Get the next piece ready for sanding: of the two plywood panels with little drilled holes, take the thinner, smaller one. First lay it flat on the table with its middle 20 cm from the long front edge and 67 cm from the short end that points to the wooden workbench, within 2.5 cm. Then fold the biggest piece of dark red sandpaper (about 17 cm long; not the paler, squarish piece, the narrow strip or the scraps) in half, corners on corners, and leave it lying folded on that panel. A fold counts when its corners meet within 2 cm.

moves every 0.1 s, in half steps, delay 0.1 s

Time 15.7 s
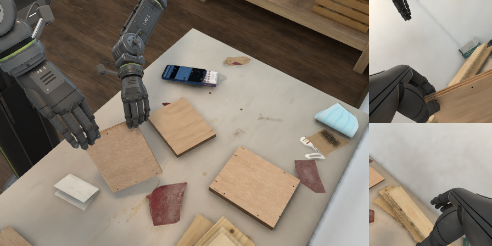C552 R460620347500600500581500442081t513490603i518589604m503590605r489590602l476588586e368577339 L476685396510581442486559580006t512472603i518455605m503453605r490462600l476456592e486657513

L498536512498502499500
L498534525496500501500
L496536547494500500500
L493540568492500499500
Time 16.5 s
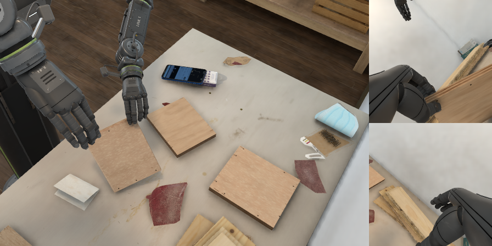C552 R460620348500600500581500442081t513490603i518589604m503590605r489590602l476588586e368577339 L474699411510576436488564575006t514473603i518455604m505455603r490462600l476456592e472665527

L465572568492500497500t505467482i498524485m500512493
L469576563494498498500
L480576555t504465481m500509495
L491568543t503465481m502507496
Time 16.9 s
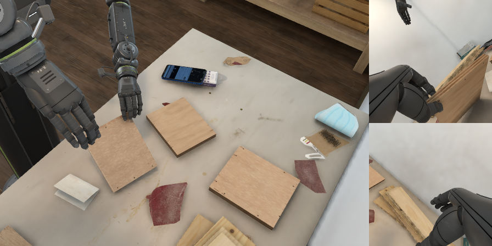C552 R460620348500600500581500442081t513490603i518589604m503590605r489590602l476588586e368577339 L469710422511573433488568572005t516475604i518456604m502459601r490462600l476456592e449673537

L497546526
L500524513t499466483i498521487m501505497e472510494
Lt497473488i499517491m499505498r500499501
Lt497472488
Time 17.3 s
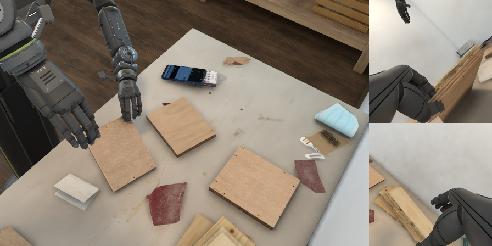C552 R460620347500600500581500442081t513490603i518589604m503590605r489590602l476588586e368577339 L469717426512572432488569571007t518476604i518456604m505457602r490462600l476456592e436677537

Lt498468485i499519489
Lt500464481i499521487m500507496r500501500
L499510504t499469486i500518490m500505497
L500526511498502499500t497474489i499516492m500504498r500499500
L500542519496502499500t496477491i499514493m500503499r499498501
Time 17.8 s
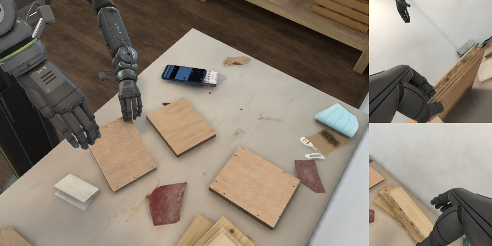C552 R460620347500600500581500442081t513490603i518589604m503590605r489590602l476588586e368576339 L469718426512572432488569571007t516476604i517456604m504457602r490462600l476456592e434678536

L499550521t496480493i499512494m500502500
L500552519498500499500t495481494i498511495m500501500
L501550515t496482494r500499500
L502548513t499489497i502508497m500502499r500498501
